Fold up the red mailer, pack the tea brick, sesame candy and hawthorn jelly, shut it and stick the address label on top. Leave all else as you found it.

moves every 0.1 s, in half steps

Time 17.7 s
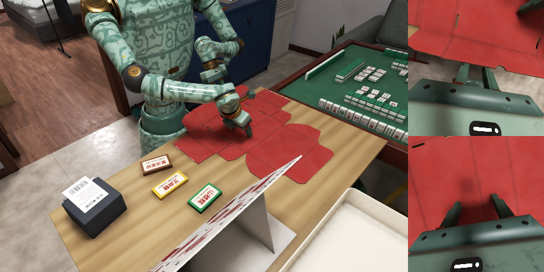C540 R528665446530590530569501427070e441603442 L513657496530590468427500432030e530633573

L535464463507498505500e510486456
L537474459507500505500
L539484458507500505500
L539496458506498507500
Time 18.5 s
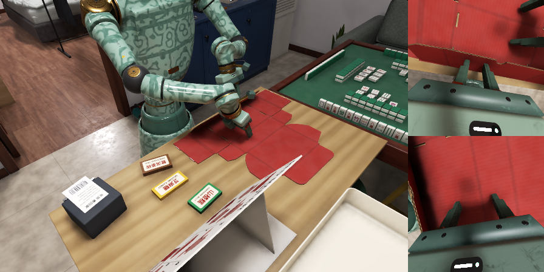C540 R528665446531590529568500427070e441603442 L526656481523594475427500432030e534628560

L518518484
L514516487
L514518488
L514522488
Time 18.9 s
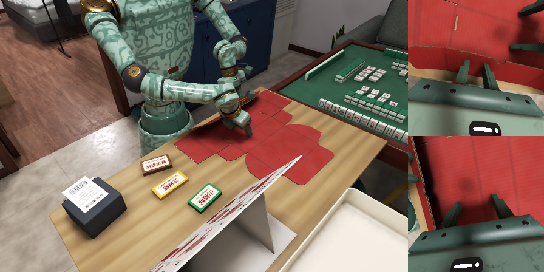C540 R528665447531591529569500427069e441603442 L528658479523594474426500432030e534627560

L513524490
L511528489
L511532489
L510534491
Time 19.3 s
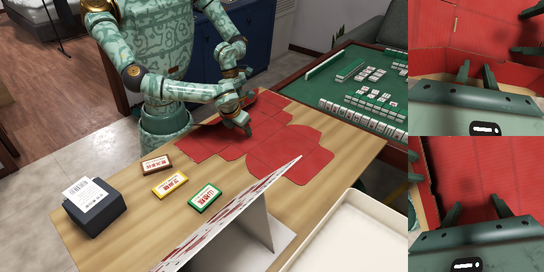C540 R528665447531591529569500427069e441603442 L529659478524593473426500432030e534627560

L509534493
L504516500504498502500
L498496506
L486476518
